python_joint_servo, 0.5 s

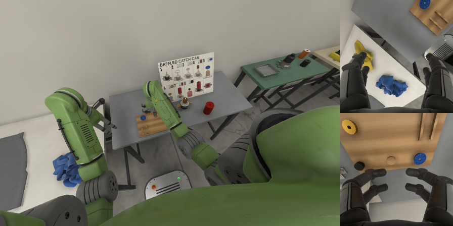R joints -18 -3 53 62 137 124 69, 556 -45 83, 22 6 -97, 6 100 8, 37, tips 19 -26 131, 18 26 131, -18 27 130, -18 -27 130. L joints 5 -28 83 74 117 151 150, 483 235 196, 26 3 -97, -76 -61 -22, 126, tips 18 74 147, 18 -74 147, -18 -74 147, -18 74 147. Torso joints 754. Base. Head -17 57. Camera 99 -20 737, 51 -16 -84, -30 -95 0
right.servo_j([-0.315, -0.046, 0.931, 1.083, 2.383, 2.157, 1.202])
right.gripper.move(0.037)
right.move_thumb(0.019, -0.026, 0.131)
right.move_index(0.018, 0.026, 0.131)
right.move_middle(-0.018, 0.027, 0.130)
right.move_ring(-0.018, -0.027, 0.130)
left.servo_j([0.091, -0.492, 1.450, 1.295, 2.038, 2.643, 2.611])
left.gripper.move(0.126)
left.move_thumb(0.018, 0.074, 0.147)
left.move_index(0.018, -0.074, 0.147)
left.move_middle(-0.018, -0.074, 0.147)
left.move_ring(-0.018, 0.074, 0.147)
torso.move(0.754)
base.move(0.000, 0.000, 0.000)
head.move(-0.305, 1.003)

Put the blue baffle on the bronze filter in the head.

right.servo_j([-0.449, 0.307, 0.725, 0.703, 2.399, 2.147, 1.296])
right.gripper.move(0.036)
right.move_index(0.018, 0.026, 0.130)
left.servo_j([0.092, -0.498, 1.461, 1.295, 2.034, 2.649, 2.605])
torso.move(0.753)
